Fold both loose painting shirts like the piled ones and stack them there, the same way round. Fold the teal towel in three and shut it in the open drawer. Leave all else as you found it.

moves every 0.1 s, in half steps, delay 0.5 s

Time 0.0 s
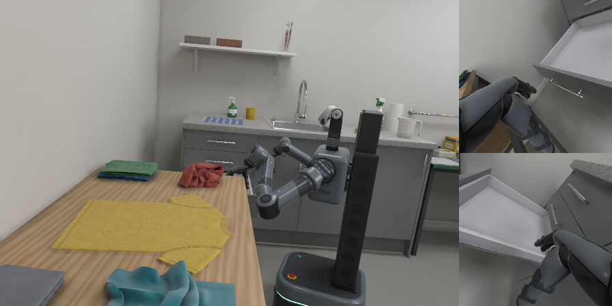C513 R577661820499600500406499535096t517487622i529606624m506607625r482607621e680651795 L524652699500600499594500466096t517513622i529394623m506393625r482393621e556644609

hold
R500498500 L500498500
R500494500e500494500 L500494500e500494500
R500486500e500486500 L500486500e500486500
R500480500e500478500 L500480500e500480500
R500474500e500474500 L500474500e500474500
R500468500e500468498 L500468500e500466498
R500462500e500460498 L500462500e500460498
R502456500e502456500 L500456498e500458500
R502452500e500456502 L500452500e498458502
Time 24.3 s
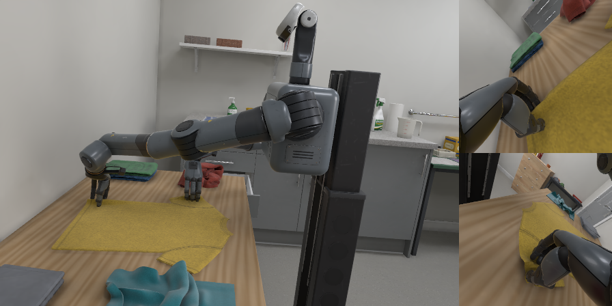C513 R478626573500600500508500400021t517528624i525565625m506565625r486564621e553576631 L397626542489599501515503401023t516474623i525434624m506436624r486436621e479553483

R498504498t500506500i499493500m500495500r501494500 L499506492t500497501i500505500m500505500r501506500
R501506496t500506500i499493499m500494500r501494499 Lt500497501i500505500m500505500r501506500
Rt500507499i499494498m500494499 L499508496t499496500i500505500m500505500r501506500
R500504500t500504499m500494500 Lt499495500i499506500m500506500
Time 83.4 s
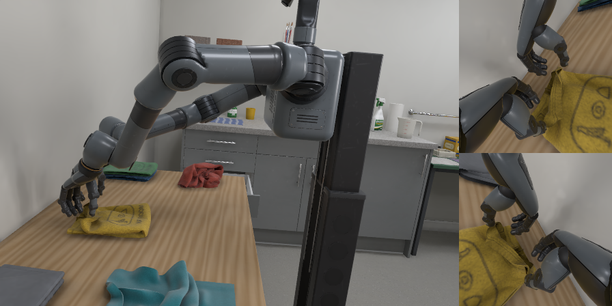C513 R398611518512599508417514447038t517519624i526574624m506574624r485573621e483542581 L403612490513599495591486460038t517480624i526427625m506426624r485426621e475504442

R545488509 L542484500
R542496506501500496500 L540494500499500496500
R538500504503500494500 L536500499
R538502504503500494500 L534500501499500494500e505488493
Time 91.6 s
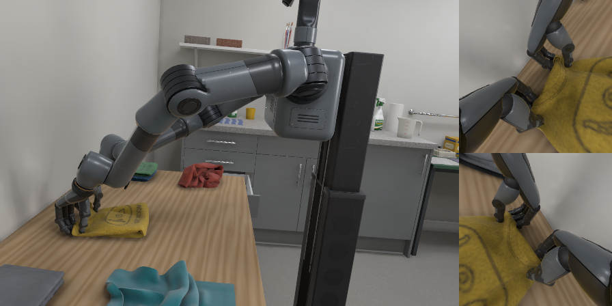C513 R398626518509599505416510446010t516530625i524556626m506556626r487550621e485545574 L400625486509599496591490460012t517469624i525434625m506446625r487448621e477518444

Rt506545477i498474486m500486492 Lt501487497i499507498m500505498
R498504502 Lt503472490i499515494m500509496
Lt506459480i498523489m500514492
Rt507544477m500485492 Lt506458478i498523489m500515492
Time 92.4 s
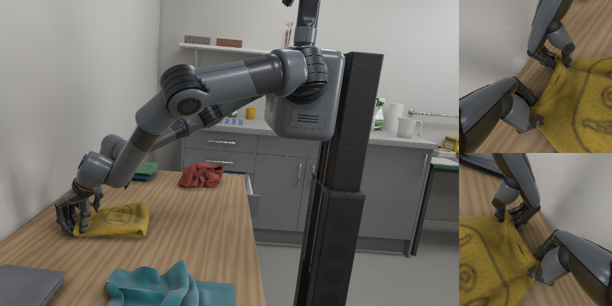C513 R398626518509599505416510446002t516533624i524551625m506552625r487548621e485545574 L400625486510599496591490460005t516468624i524443625m506449626r487452621e477518444

R502474502 L503474496i498523489e497476491
R502470502t507544476 L503470496e500474488
R504470501m500484491 L502470498e500476488
R504470501500500502500t507545476 L504472499500500502500e502476484
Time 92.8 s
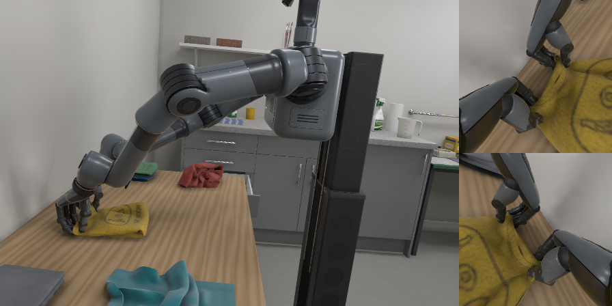C513 R398625518509599505416510446002t516533624i524551625m506552626r487548621e485545575 L400625486510599496591489460003t516466623i524444624m506449626r487452621e477518443

R506472503499500504500 L506470499501500504500e506482477
R510472503497500504500 L509470497503498505500e511492467
R512472502495500505500 L510472498503498505500e513492468
R512472502495500505500 L512472500503500507500
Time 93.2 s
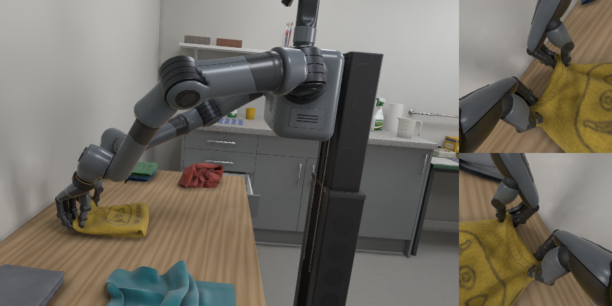C513 R398620518509599505416510446002t516533624i524551625m506552626r487548621e484545579 L400620486510599496591490460003t516465623i524444624m506448626r487452621e477513441

R514474502497500506500e507498533 L512472500503500507500
R514478504497500506500 L514476500503500507500
R512480504497500504500 L512480500
R512482502495500503500 L512484500501500504500i498524488
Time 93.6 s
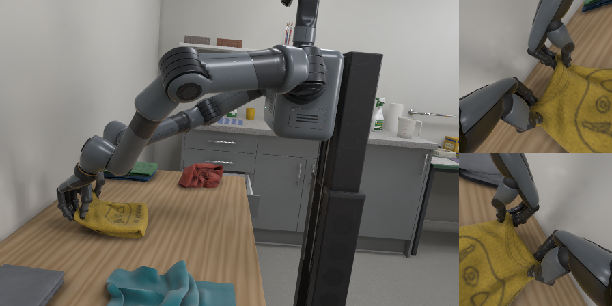C513 R399614518507600504416508446002t516533624i524551625m506552626r487548621e485544584 L401613486507600497592492461003t516465623i524444625m506448626r487452621e478510435

R508488501 L508488499
hold
hold
hold
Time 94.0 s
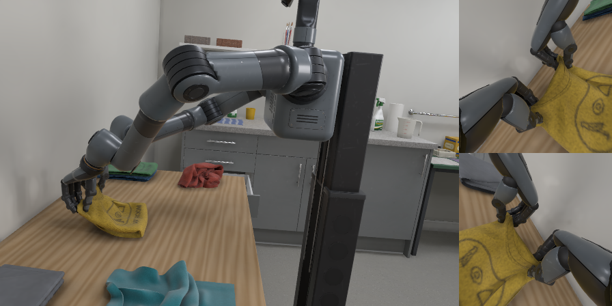C513 R402608518502600502416503446002t516533624i524551625m506552626r487548621e487545591 L403608486503600499592497461003t516465623i524444625m506448626r487452621e482509428

hold
hold
R506488501 L506488499
R512476502 L512476500
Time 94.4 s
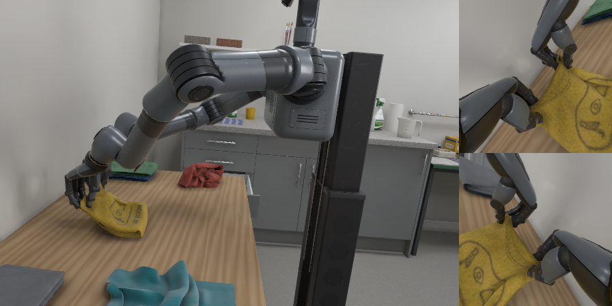C513 R404605518500600500416500446002t516533624i524551625m506552626r487548621e488545594 L405605487500600500592500461003t516465623i524444625m506448626r487452621e484509426

R518470503 L516468498
R520466503 L520466499
R522462503 L522464499
R526462504 L524462500
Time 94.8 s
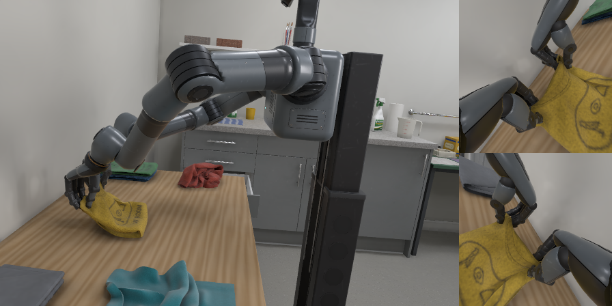C513 R403605518500600500416500446002t516533624i524551625m506552626r487548621e488545594 L405605487500600500592500461003t516465623i524444625m506448626r487452621e484509426

R530462504 L528462500
R532462505 L532462501
R534462505 L532462501
R534462505 L535464499e517466484
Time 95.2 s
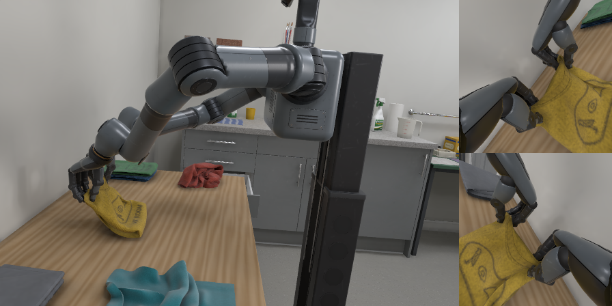C513 R406600519500600500416500446002t516533624i524551625m506552626r487548621e489545598 L408600487500600500592500461003t516465623i524444625m506448626r487452621e486504422

R534466503 L534466501e517470484
R534470503 L534468501e519478483
R534474503 L534472501e518480485
R534476505 L532478501
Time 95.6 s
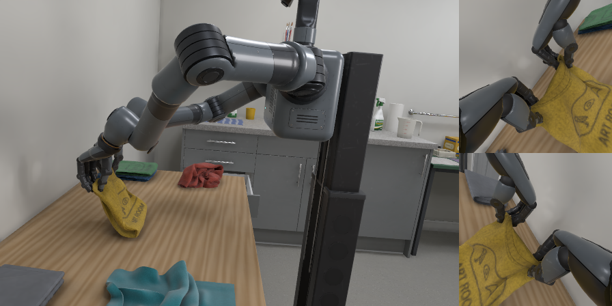C513 R413591519500600499416500446002t516533624i524551625m506552626r487548621e490543603 L415591487500600500592500461003t516465623i524444625m506448626r487452621e489499418

R530478502 L528482500
R524484504 L524484502
R514492502 L514490500
hold
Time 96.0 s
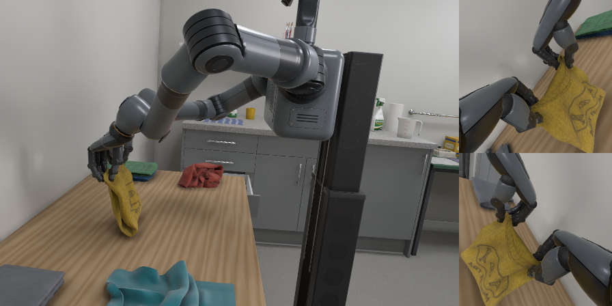C513 R420583520500600499416500446002t516533624i524551625m506552626r487548621e493542608 L422583488500600500592500461003t516465623i524444625m506448626r487452621e493493414

hold
hold
hold
hold
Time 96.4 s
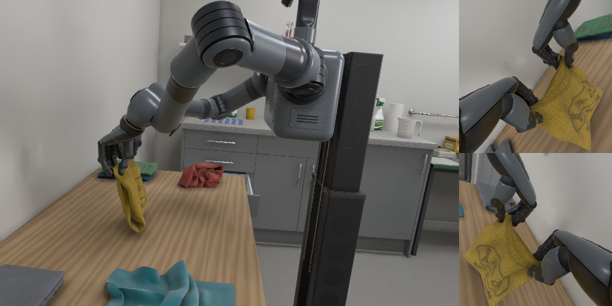C513 R426579521500600499416500446002t516533624i524551625m506552626r487548621e494542611 L428579488500600500592500461003t516465623i524444625m506448626r487452621e496491411

hold
hold
hold
hold
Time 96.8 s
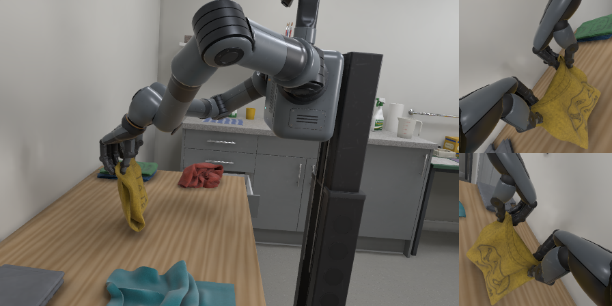C513 R427579521500600499416500446002t516533624i524551625m506552626r487548621e494542611 L429578488500600500592500461003t516465623i524444625m506448626r487452621e497490411

hold
hold
hold
hold
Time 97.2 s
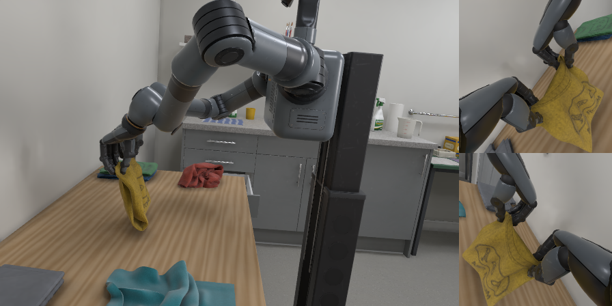C513 R427579521500600499416500446002t516534624i524551625m506552626r487548621e494542611 L429578488500600500592500461003t516465623i524444625m506448626r487452621e497490411

hold
hold
hold
hold
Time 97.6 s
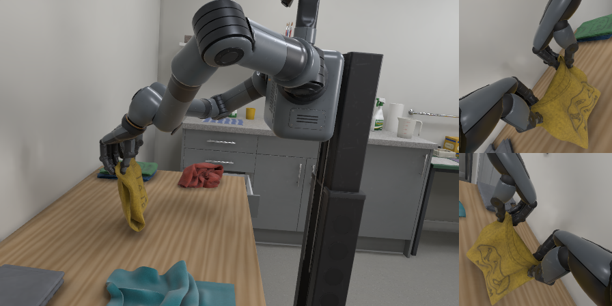C513 R427579521500600499416500446002t516534624i524551625m506552626r487548621e494542611 L429578488500600500592500461003t516465623i524444625m506448626r487452621e497490411

hold
hold
hold
hold
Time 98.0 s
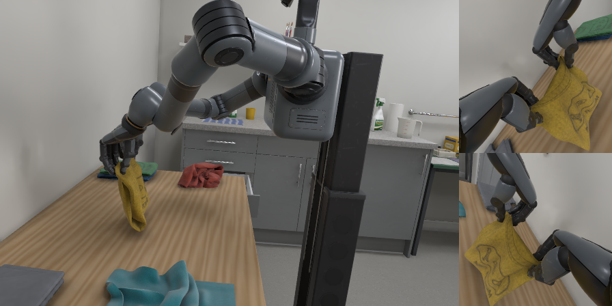C513 R427579521500600499416500446002t516534624i524551625m506552626r487548621e494542611 L429578488500600500592500461003t516465623i524444625m506448626r487452621e497490411

hold
hold
hold
R506496501503500496500 L506498499499500496500
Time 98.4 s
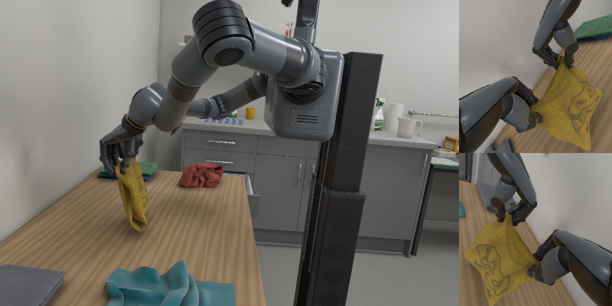C513 R427579521500600499416500446002t516534624i524551625m506552626r487548621e494542611 L429578488500600500592500461003t516465623i524444625m506448626r487452621e497490411

R512494502505500493500 L512496500497500491500
R516492502507500491500 L514492500496500489500
R518490501508498489500 L518490501494500489500
R520488501508498487500 L520490501492502487500
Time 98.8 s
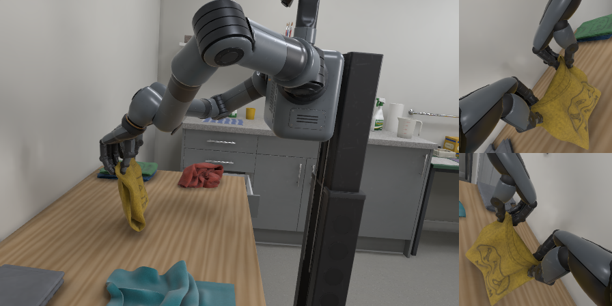C513 R427579521500600499416500446002t516534624i524551625m506552626r487548621e494542611 L429578488500600500592500461003t516465623i524444625m506448626r487452621e497490411

R522488501508500485500e484480496 L522492501492502485500
R520488501508500487500 L520492501492500485500
R518490501508500487500 L518490501492500485500
R516492500506500489500 L516492500494500487500
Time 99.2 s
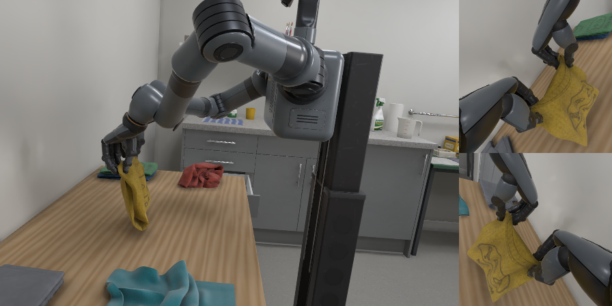C513 R429578521505600503416505447002t516533624i524551625m506552626r487548621e493541610 L431577488505600498592495461003t516465623i524444625m506448626r487452621e496488412

R514492502505500491500 L514494502495500491500
L510496501497500493500
hold
R500500500500500498500
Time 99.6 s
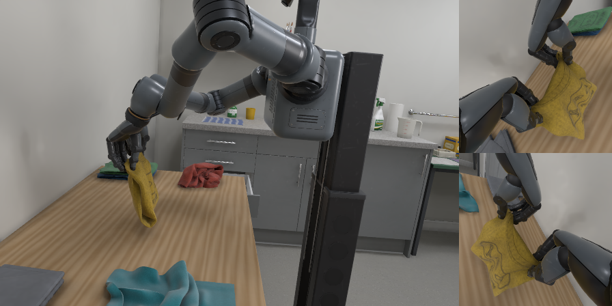C513 R434575521514599509417516447002t516533624i524551625m506552626r487548621e490538609 L436575489515599494591484461003t516465623i524444625m506448626r487452621e495483414

hold
hold
hold
hold
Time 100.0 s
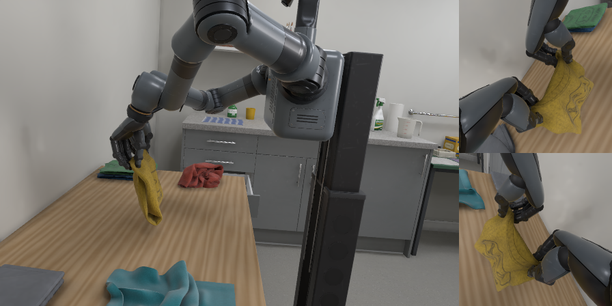C513 R437574522520597513418523448002t516533624i524551625m506552626r487548621e489536608 L439574489522597491589477462003t516465623i524444625m506448626r487452621e495481416

hold
hold
R497492506500500502500 L497494504502500502500
R496484512497502506500 L495486509503502507500
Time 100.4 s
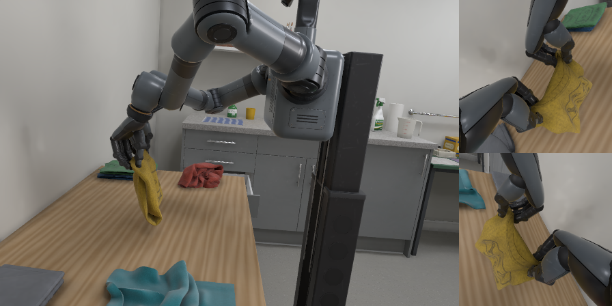C513 R437574521521597513418524448002t516533624i524551625m506552626r487548621e489536608 L439574489523597491589476462003t516465623i524444625m506448626r487452621e495481416

R496478516495502507500 L492480513503502507500e502490502
R495474518495502507500 L492476515503502507500e502488502
R493472519495502507500 L491472517503504509500e502492502
R491472519495504509500 L491472517504504511500e504494499
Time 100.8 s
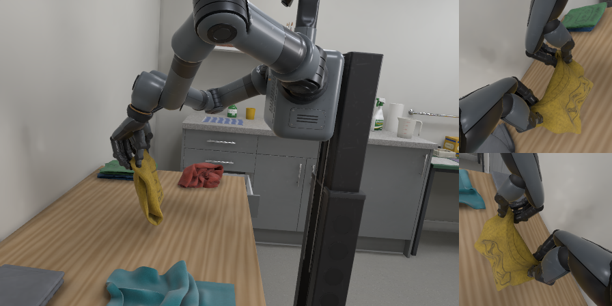C513 R437574522520597513418524448002t516533624i524551625m506552626r487548621e489536608 L439574489522597491589476462003t516465623i524444625m506448626r487452621e495481416

R493470521495504509500 L489470517506504511500
R493468521495502509500 L489468519507504509500
R493468521495502509500 L491470519505502509500
R493470521495504509500 L491470519504502511500
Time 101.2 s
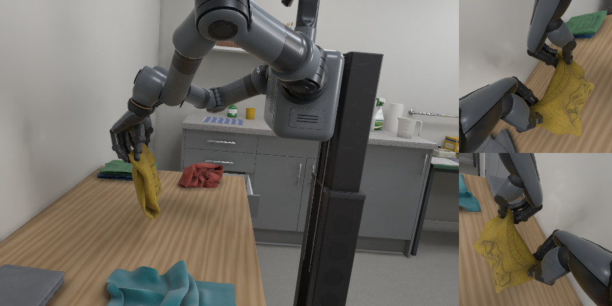C513 R436569525515598509416518448002t516533624i524551625m506552626r487548621e490535611 L437569492517598493590482460003t516465623i524444625m506448626r487452621e495479416

R493472519495502509500 L489472517504504511500
R493474517495502507500 L492474515505504509500
R494478515495502507500 L492478513503502507500
R494480513495502505500 L494484511503502505500
